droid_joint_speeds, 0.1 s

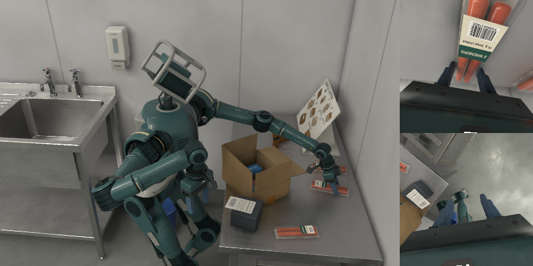R joints 129 76 -101 117 -69 110 58, 341 -349 304, 1 0 -100, -26 -96 0, 62. L joints 79 19 -104 25 -85 49 -166, 717 314 15, 42 4 -91, -10 100 0, 50. Torso joints 370. Base. Camera 806 -1215 1174, -40 76 -52, 89 45 -2

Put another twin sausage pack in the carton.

[0.04, 0.07, 0.02, 0.06, 0.02, 0.03, 0.01, 0.43, 0.46, 0.48, -0.20, 1.02, -0.25, 0.18, 0.63, 0.63, 0.000, 0.000, 0.000, 0.00]
